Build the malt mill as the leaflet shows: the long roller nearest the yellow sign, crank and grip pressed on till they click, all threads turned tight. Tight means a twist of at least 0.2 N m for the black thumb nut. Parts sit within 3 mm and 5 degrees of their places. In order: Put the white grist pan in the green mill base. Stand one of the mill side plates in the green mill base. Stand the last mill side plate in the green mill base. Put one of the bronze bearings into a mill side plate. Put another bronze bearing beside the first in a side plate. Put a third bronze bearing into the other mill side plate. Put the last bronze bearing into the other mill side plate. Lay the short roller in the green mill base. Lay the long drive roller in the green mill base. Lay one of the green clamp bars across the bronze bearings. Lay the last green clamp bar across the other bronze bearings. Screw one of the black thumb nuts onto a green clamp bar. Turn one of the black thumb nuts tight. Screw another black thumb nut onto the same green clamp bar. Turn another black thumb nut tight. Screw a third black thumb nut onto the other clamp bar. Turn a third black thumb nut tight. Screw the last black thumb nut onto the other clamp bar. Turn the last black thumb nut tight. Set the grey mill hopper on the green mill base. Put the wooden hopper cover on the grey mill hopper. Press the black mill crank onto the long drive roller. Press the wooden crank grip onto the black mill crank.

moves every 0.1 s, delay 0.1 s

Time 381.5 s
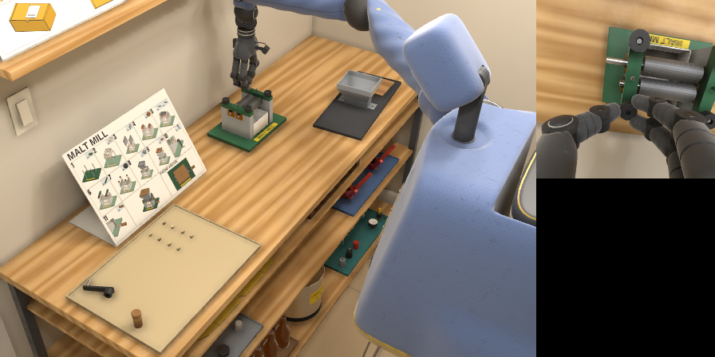C539 R483788743499600500445499416012t500482675i515517678m485517677e572690677

R503497496500547500500e492503498
R503497496499548500500e492504498
R502497496500547500500e491503498
R502498496500547500500e492503498
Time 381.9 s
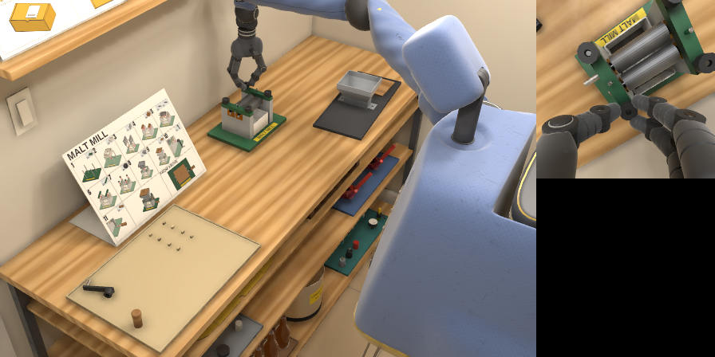C539 R484788742499600500404499473012t500482675i515518678m485517677e572689677

R501497496500548500500e492504497
R501497496499548500500e491504497
R501497496499547500500e492506498
R500497496500548500500e491505498
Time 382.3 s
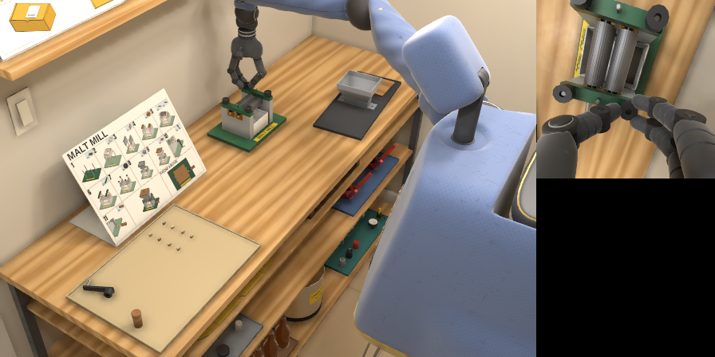C539 R484788742499600500410500544012t500483675i515518678m485517677e573689678

R500497496500548500500e490503497
R500497497500548500500e491505497
R500497497500548500500e490504497
R500497497500537500500
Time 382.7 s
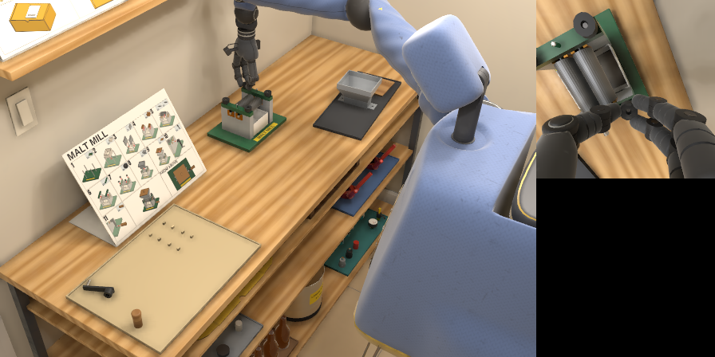C539 R484788741499600500461500592012t500483675i515518678m485517677e573689678

R501497498500517500500
R501497498500504500500
hold
Ri500489496
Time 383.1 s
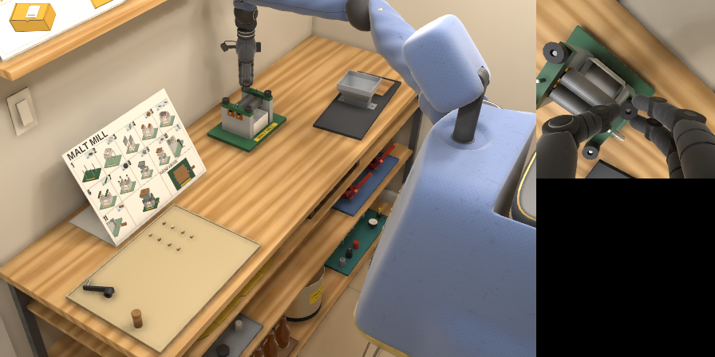C539 R483788741499600500494500600012t500482675i515518678m485517677e573690678

Rt500505498i500494498m500496499
Rt500501500i500499500m500499500e489498496
Rt500499500i500502500m500502500
Rt500498500i500503500m500503500
Rt500496500i500504500m500504500
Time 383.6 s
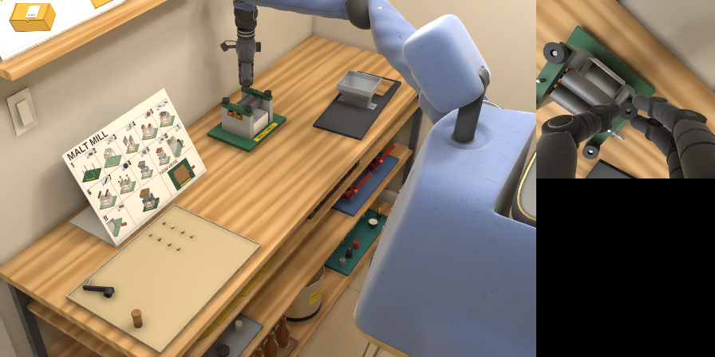C539 R483788741500600500494500600015t500481676i515519679m485518677e573688677

Rm500503500
Rm500501500
Ri500502500m500501500
R500498498500489500500t500498500m500501500e491498496
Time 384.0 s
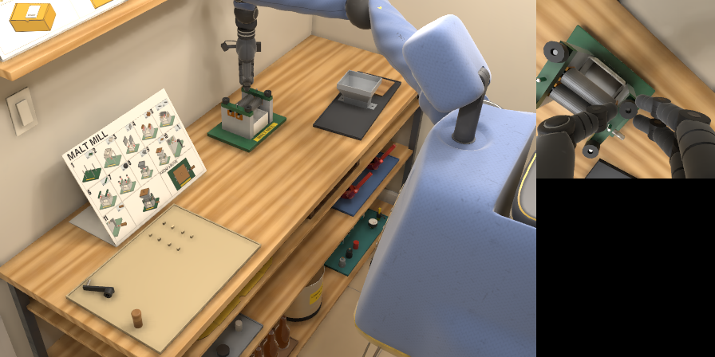C539 R484788741500600500494500600022t500477676i515523679m485521677e573688677

R501498498500470500500m500502500
R502497498500456500500m500502501
R503498499501451500500t500499501e493496497
R502498500501450500500
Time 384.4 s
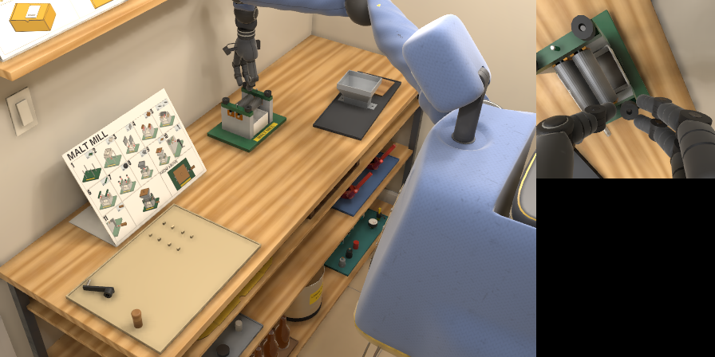C539 R484788741500600500448500586026t500476676i515524679m485523678e572685677

R502497499500450500500e491493495
R501498499500452500500
R501497500501455500500
R501498500501458500500
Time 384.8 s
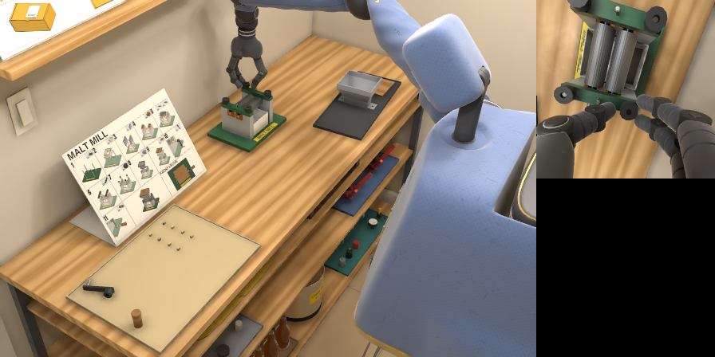C539 R484787742500600500404500528027t500475677i515524679m485524678e572680676

R500498500500457500500
R500498499500453500500
R500498499501449500500
R500498499501448500500e488492493
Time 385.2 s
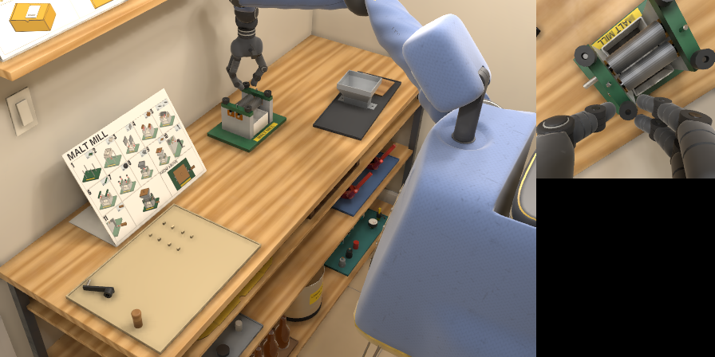C539 R484788742500600500408500461027t500475677i515524679m485524678e570677674

R499497499500448500500
R499497499500448500500
R500498499501449500500
R500498499501451501500
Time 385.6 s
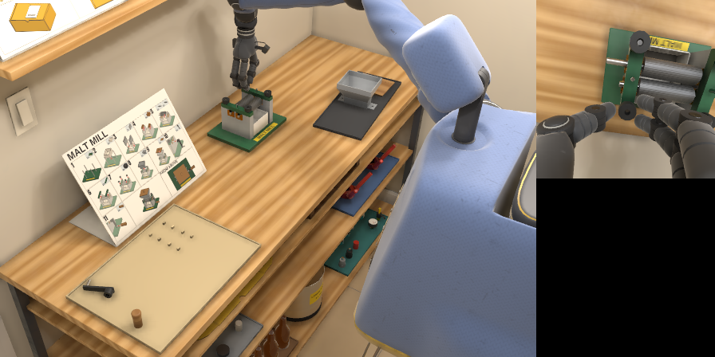C539 R484788743500600499463499407027t500475677i515524679m485524678e567671672

R499498498501452500500
R499498498501453500500
R499498498500453500500
R500498498500453500500
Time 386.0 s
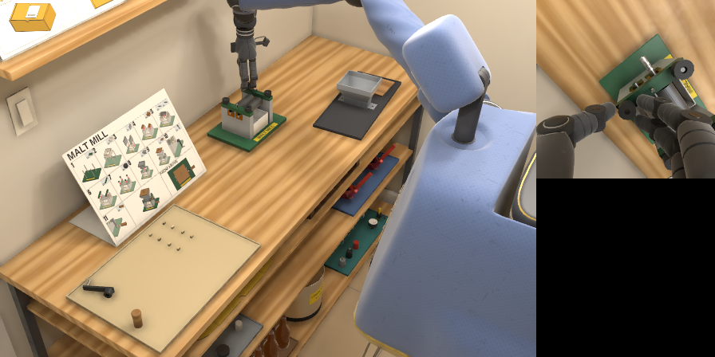C539 R483788742500600500535500406027t500475677i515524679m485524678e566668670

R500498497501452500500
R500498497501452500500
R500497497500453500500
R500498497500453500500
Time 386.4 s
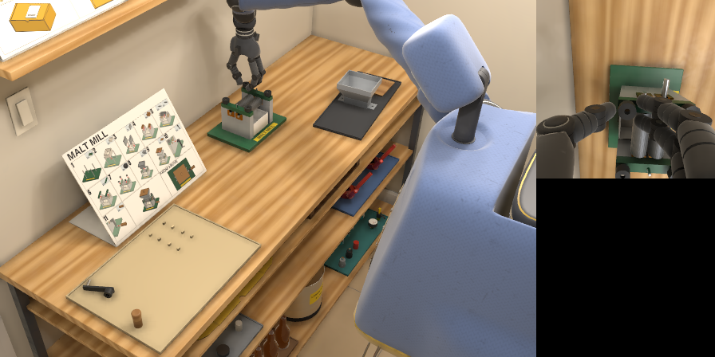C539 R483787742500600500588500453027t500475677i515524679m485524678e566668670

R500498497500452500500
R501498497500452500500
R501498497501453501500
R502498497501453501500
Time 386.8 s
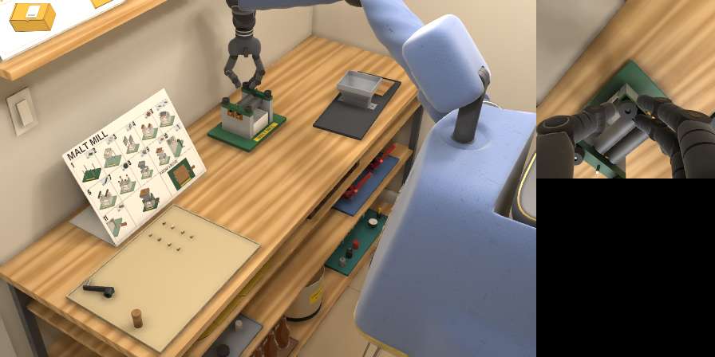C539 R482788741500600500597500523027t500475677i515524679m485524678e566668670

R502498497500453500500
R501498497500457500500
R500499498500474500500
R501498498
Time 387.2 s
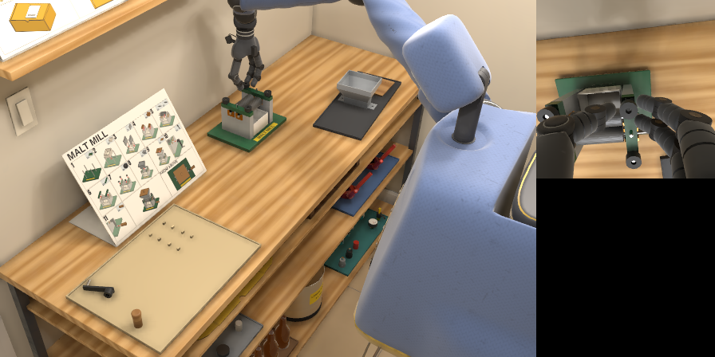C539 R483787741499600500563501578027t500475677i515524679m485524678e567667670

R501498498
hold
Rt500506500i500494500m500495500
Re495514502
Rt500506500i500494500m500494500
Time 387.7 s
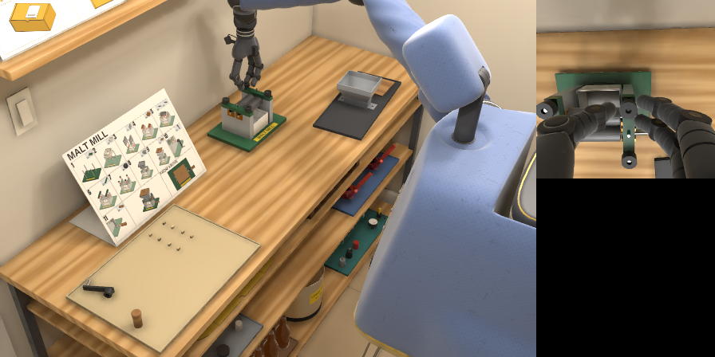C539 R483787741500600500561501579024t500476677i515523679m485523678e567668670

Rt500501499i500498499m500499499
Rt500504498i500496498m500498499
Rt500508497i500494497m500496498
R500498498500504500500t500509496i500492497m500494498
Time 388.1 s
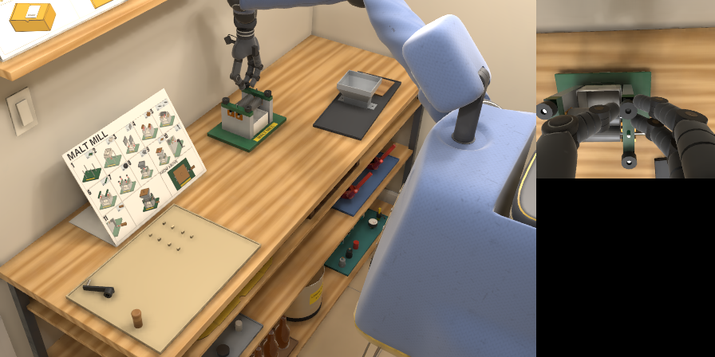C539 R483788741500600500561501579015t500481676i515519678m485518678e568669671

R500498499500522500500e495518503
R500498499500540500500t500508497i500492497
R500498500500549500500t500508497i500491497m500494498
R500498500500551500500t500510497i500491497m500493498
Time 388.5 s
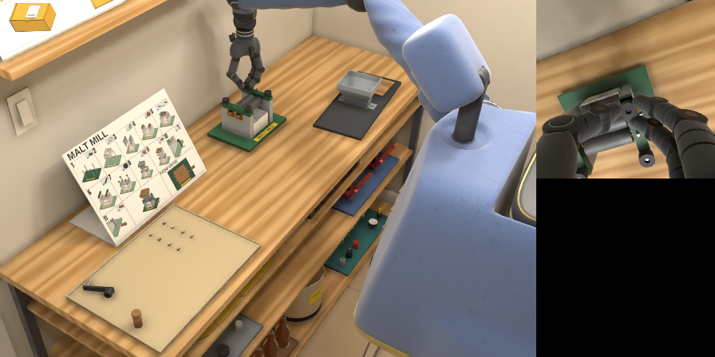C539 R482788741499600500588501548013t500482676i515519678m485517677e569673673

R501497500500548500500t500511496i500490497
R501498500500544500500t500512495m500492497
R501498500499544500500i500489496e488513498
R502498500499548500500
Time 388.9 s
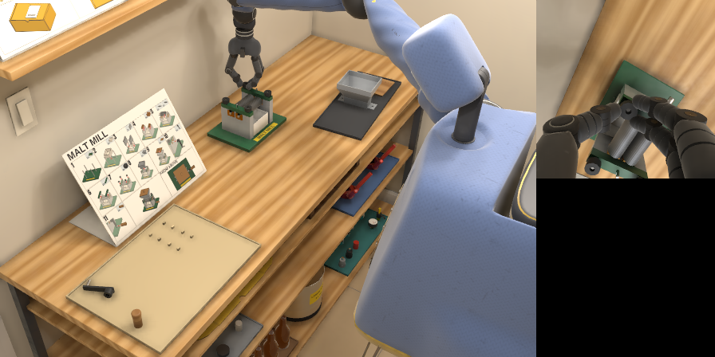C539 R482788742499600500598501479012t500482676i515518678m485516677e569679675

R502497500500551499500
R503498500500551499500
R503498499500550500500
R503497499500550500500
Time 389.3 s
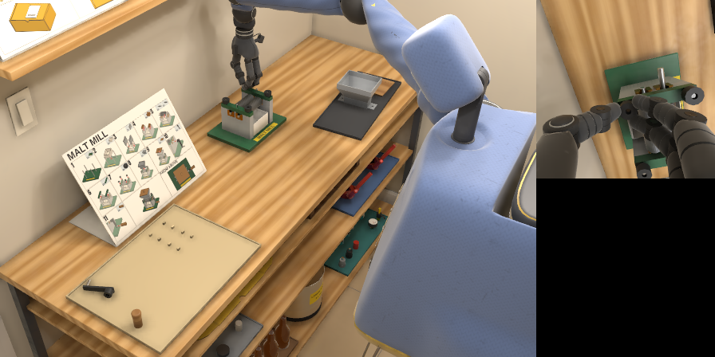C539 R482788743500600500557500418012t500482676i515518678m485516677e569683675

R503497499500550500500
R503498498500550500500
R504497498499550500500
R503497497499549500500e492509498
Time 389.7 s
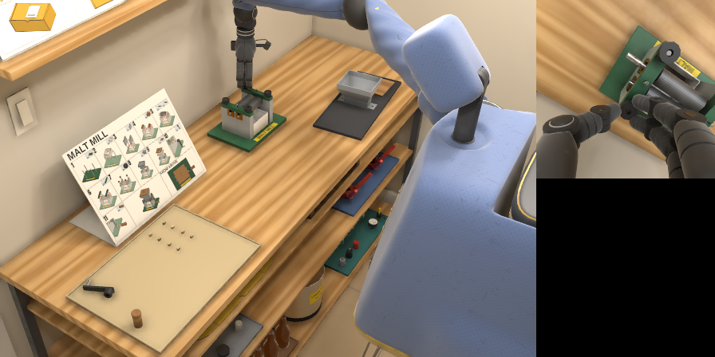C539 R483788743499600500485500401012t500482676i515518678m485516677e571688677

R503497497500548500500e492504498
R503497497500547500500e493503498
R503497496500547500500
R503497496499547500500e492505498
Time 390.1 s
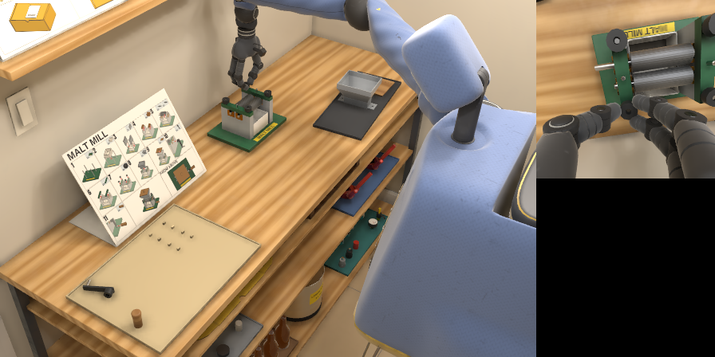C539 R484788743499600500423499437012t500483676i515518678m485517677e572689677

R502497496499548500500e491502497
R501497496500548500500e491501497
R501497495500547500500e492504498
R501497496500548500500e492505498
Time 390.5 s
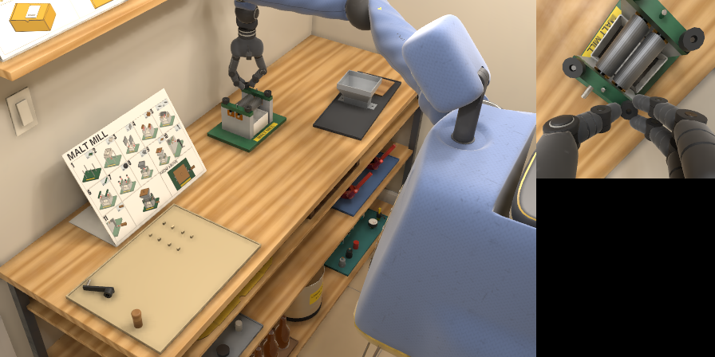C539 R484788742499600500400499503012t500483676i515518678m485517677e573689678

R501497496499548500500e492506498
R500497496499547500500e491506497
R500497496500548500500e490503497
R500497496500548500500e490502497
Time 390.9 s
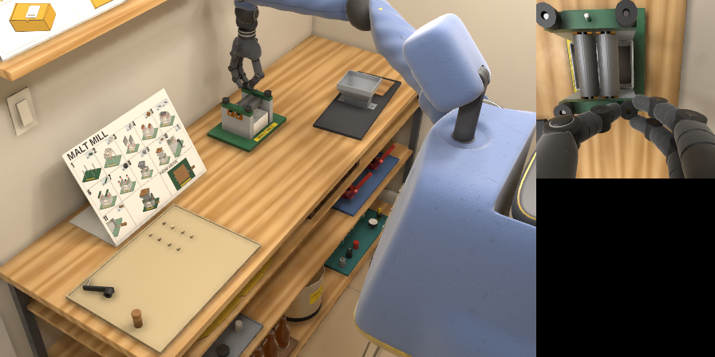C539 R484788741499600500427500568012t500483676i515518678m485517677e573690678

R500497497500548500500e490504497
R499497497500547500500e490506497
R500497498500533500500
R500497498500514500500
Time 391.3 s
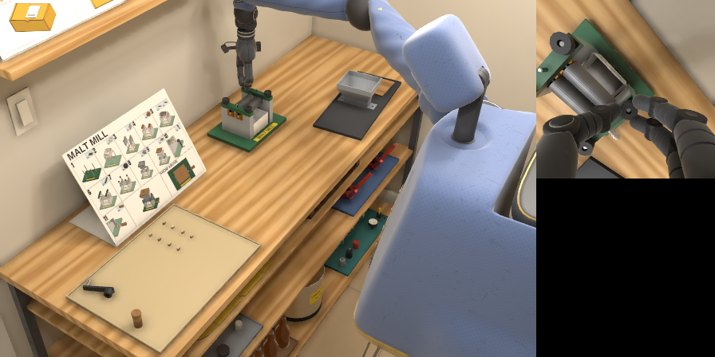C539 R484788741500600500488500599012t500483676i515518678m485517677e573689678

Rt500510497i500490497
Rt500507498i500492498m500494498
R501497498
R501497498
hold
R501496498
hold
Ri500493497
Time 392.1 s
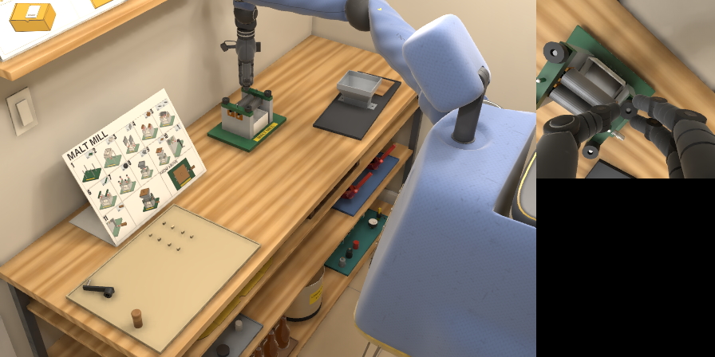C539 R483788741500600500494500600013t500482676i515518678m485516677e572690678

hold
Rm500495498
Rt500505499i500495499m500497499
Rt500501500i500499500m500499500e492498496
Rt500499500i500501500m500501500
Rt500498500i500502500m500502500
R501497498t500497499i500503499m500503499
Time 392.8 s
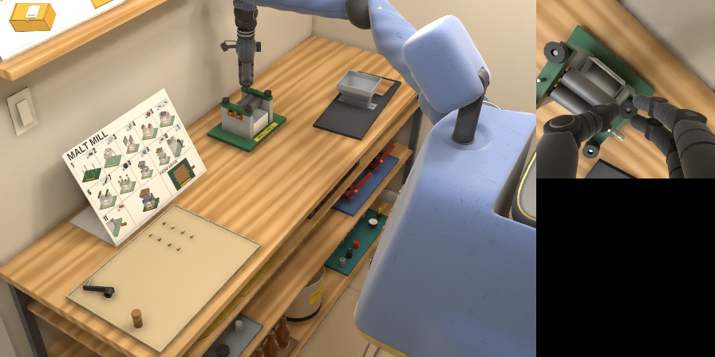C539 R483787741500600500494500600015t500481677i515520679m485518678e573688677

Rt500495500i500504500m500505500
Rt500495500i500504500m500505501
Ri500502500m500503501
hold
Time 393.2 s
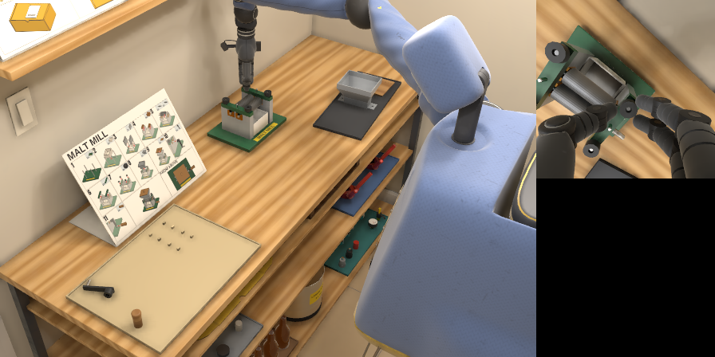C539 R484787741500600500494500600024t500476677i515524679m485522678e572688677

Rm500501500
R501498498500494500500e493500497
R502498498500476500500
R501497498500460500500e493495496
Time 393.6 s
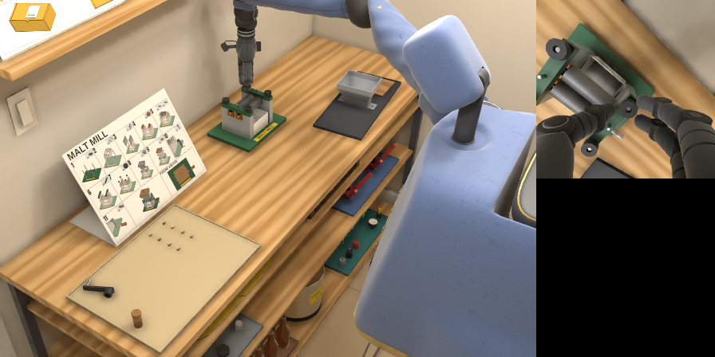C539 R484787741500600500486500599027t500475677i515524678m485524678e572687677

R502498499500453500500
R502498500500450500500e492494495
R502498500501450500500
R502498499501450500500
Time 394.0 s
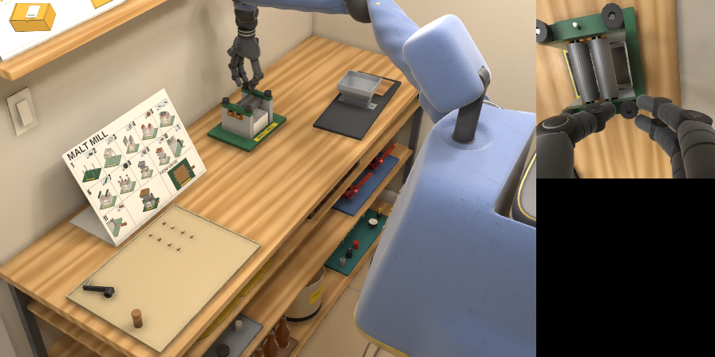C539 R484787741500600500424500565027t500475677i515524678m485524678e572683676

R501498499500454500500e490493494
R501498500500458500500e489497495
R500497500500458500500
R500498500500453500500
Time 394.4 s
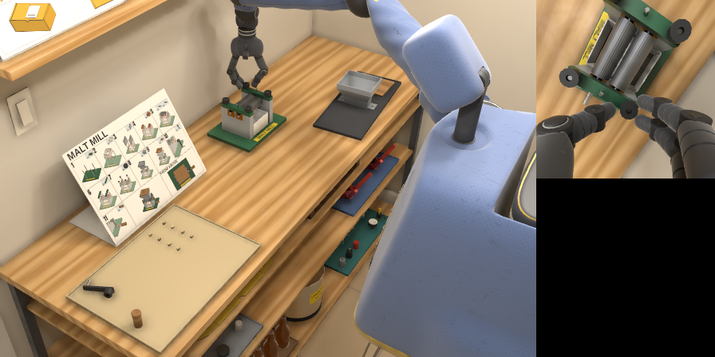C539 R484787742500600500400500502027t500475677i515524678m485524678e571678675

R500498499501449500500
R500498499501448500500
R499498499501448500500e488493493
R499498499500448500500
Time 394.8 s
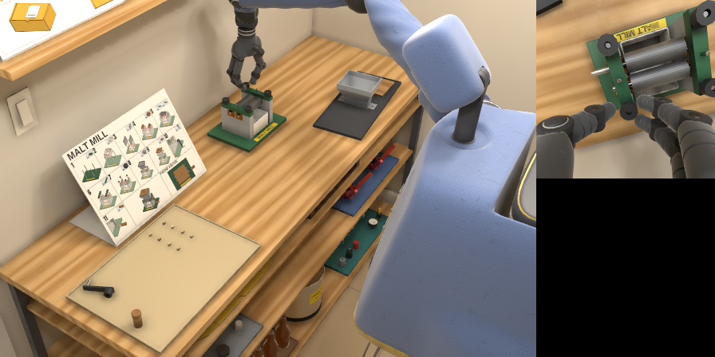C539 R484787742500600500426500433027t500475677i515524678m485524678e569675673

R499498499500448500500
R499497499501451501500
R499498498501452501500
R500498498501452500500
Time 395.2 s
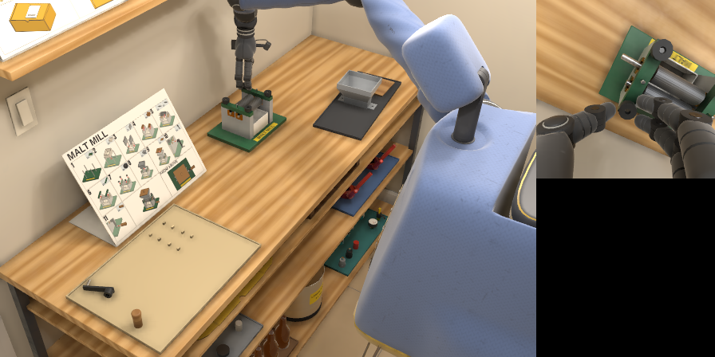C539 R483787743500600500494500400027t500475677i515524678m485524678e566669671

R499498498501453500500
R499498498500453500500
R500498497500453500500
R500498497501452500500
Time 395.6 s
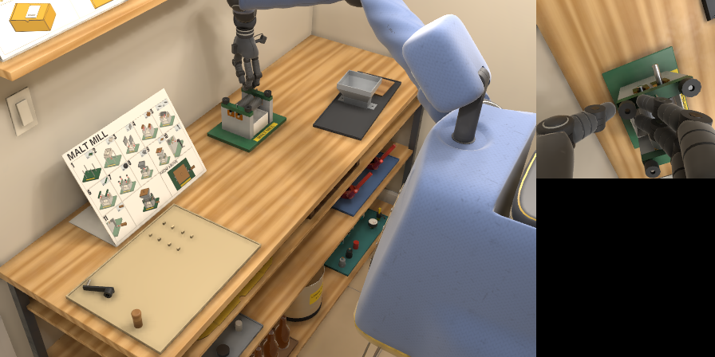C539 R483787742500600500561500421027t500475677i515524678m485524678e566668670

R500497497501453500500
R500497497500452500500
R500498497500453500500
R501499497500453500500
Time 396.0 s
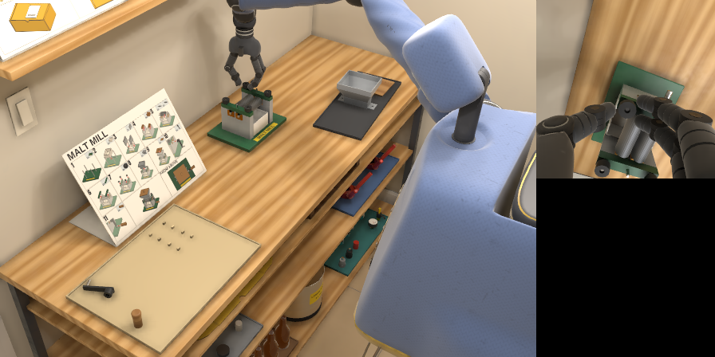C539 R483787742500600500598500481027t500475677i515524678m485524678e566668670

R501498497501452500500
R501498497501452500500
R502498497500453500500
R502498497500454500500
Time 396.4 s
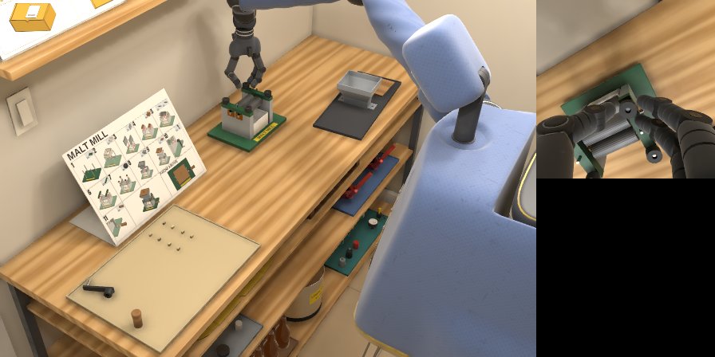C539 R483787741500600500586500551027t500475677i515524678m485524678e567667670

R501498498500469500500
R501498498500487500500
hold
hold
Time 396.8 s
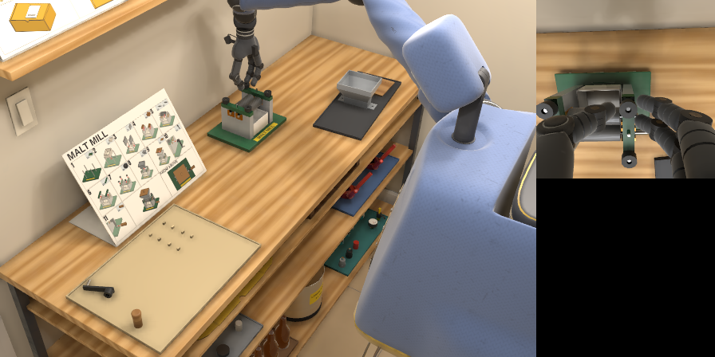C539 R483787741500600500561500579027t500475677i515524678m485524678e567667670

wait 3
R500499499
hold
hold
R501498498
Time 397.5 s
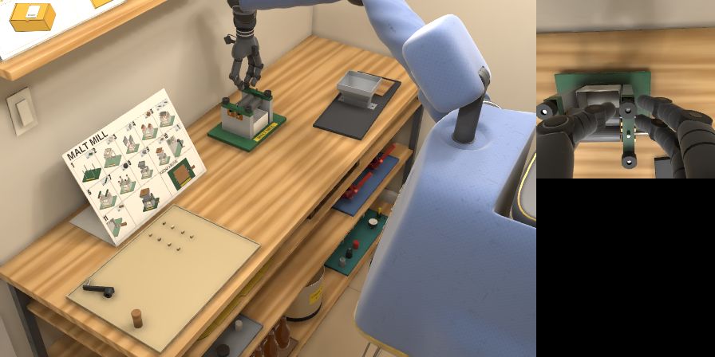C539 R483787741500600500562500579027t500475677i515524678m485524678e567668670

hold
Rt500505500i500494500m500495500
Re496513502
Rt500505500i500494500m500495500
Rt500505500i500495500m500495500
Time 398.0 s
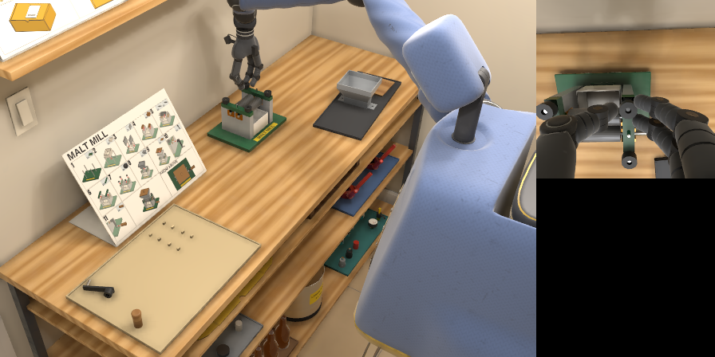C539 R483787741500600500562500579018t500479677i515520679m485520678e567669671

Rt500503499i500498499m500499499
Rt500506497i500495497m500497498
R500499498500508500500e495513501
R500498499500526500500t500506498i500494498m500497499
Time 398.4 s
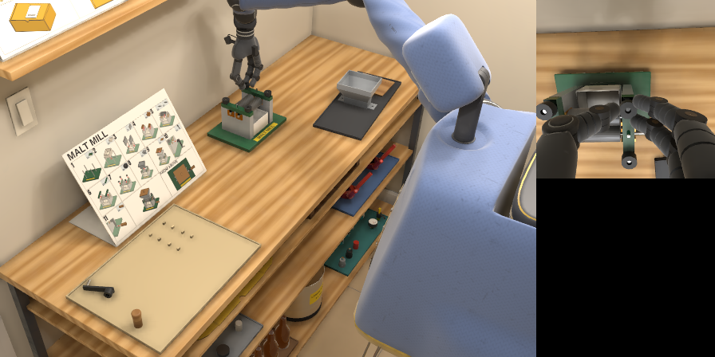C539 R483788741500600500563500578014t500481676i515519678m485517677e568669671

R500498499500542500500t500507498i500492498m500495499
R500498500500549500500t500508497
R500498500500550500500t500509496i500491497m500494498
R501498500500548500500t500510495i500491496m500494497
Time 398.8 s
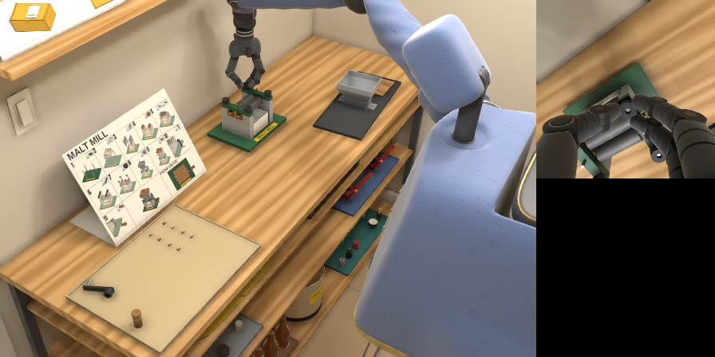C539 R482788741500600500596500526013t500482676i515518678m485517677e569675673

R501498500500544500500t500511495i500490496m500493497
R501497500500545500500t500512496m500493498e490514499
R502497500500548500500t500512496i500490497
R502497500500551500500
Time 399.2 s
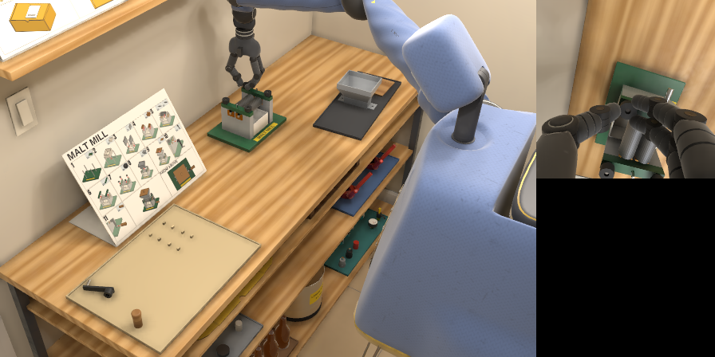C539 R482788742500600500591500458012t500482676i515517678m485516677e569680674

R503497500499553500500
R503498499499552500500
R503498499500550500500
R503497499500550500500
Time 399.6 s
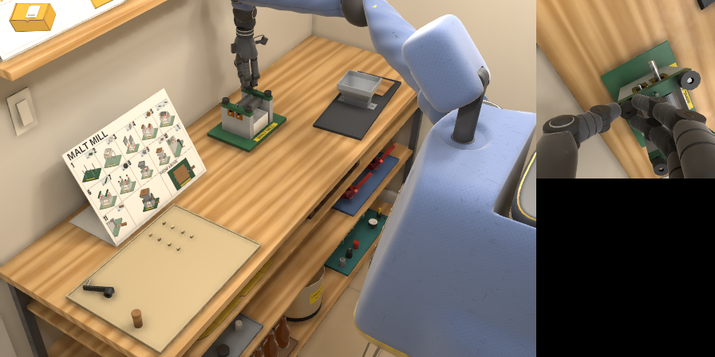C539 R483788743500600500535500406012t500482676i515518678m485516677e569685676

R503497498500550500500
R503498498500550499500e491509497
R504498498500548499500
R503497497500548500500e492504498
